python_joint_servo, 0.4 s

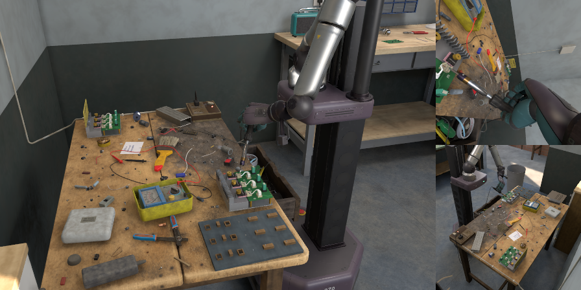R joints -82 42 -26 123 -44 60 104, 319 115 161, -10 -69 -72, 92 -33 19, 17, tips 15 30 124, 21 63 125, 4 62 125, -12 61 122, -28 60 109. Torso joints 692. Base. Camera 722 1244 714, -22 -86 -46, -97 25 -1
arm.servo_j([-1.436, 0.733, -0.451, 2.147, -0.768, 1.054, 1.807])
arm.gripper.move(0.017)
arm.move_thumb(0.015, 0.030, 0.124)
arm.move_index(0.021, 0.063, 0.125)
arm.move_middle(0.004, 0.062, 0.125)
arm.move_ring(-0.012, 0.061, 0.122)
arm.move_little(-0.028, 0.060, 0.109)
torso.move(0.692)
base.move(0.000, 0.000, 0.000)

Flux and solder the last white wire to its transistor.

arm.servo_j([-1.428, 0.767, -0.445, 2.134, -0.765, 1.036, 1.819])
arm.gripper.move(0.002)
arm.move_thumb(0.014, 0.050, 0.117)
arm.move_index(0.021, 0.053, 0.122)
arm.move_middle(0.004, 0.057, 0.123)
arm.move_ring(-0.012, 0.057, 0.121)
